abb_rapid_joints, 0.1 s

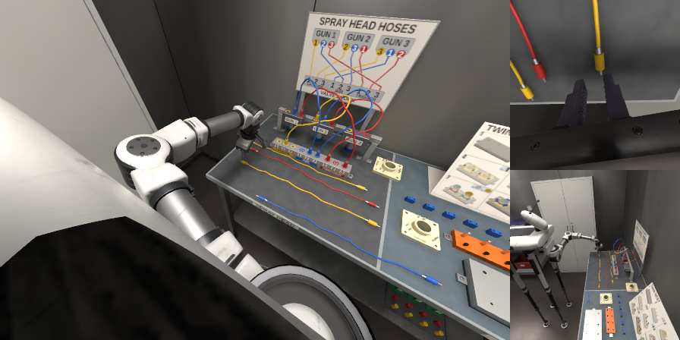R joints -82 102 101 92 92 76 72, 695 384 75, 8 22 -97, -99 -12 -11, 22. Torso joints 666. Base. Camera 236 42 595, 56 36 -75, 53 -85 0
MoveAbsJ [-82.3,102.0,101.0,92.0,91.8,76.2,72.2], vmax, fine, tool0;
g_MoveTo 22.5;
Set_torso [665.7];
Set_base [0.0,0.0,0.0];

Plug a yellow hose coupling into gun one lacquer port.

MoveAbsJ [-80.1,104.7,104.8,93.0,97.4,77.5,71.6], vmax, fine, tool0;
Set_base [0.0,0.1,0.0];
